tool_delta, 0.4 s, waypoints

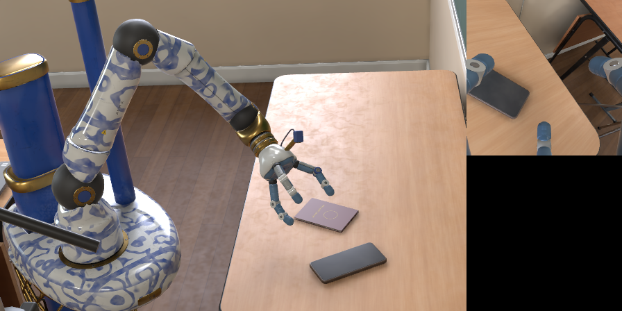R 49 969 1394, 46 51 -73, -87 7 -50, 107, tips 0 -65 147, 52 30 147, -52 30 147. Camera 1147, -6 51 86, 99 11 0

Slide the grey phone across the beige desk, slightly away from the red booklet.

R485464527527457523502t500502499i502502499m498502499
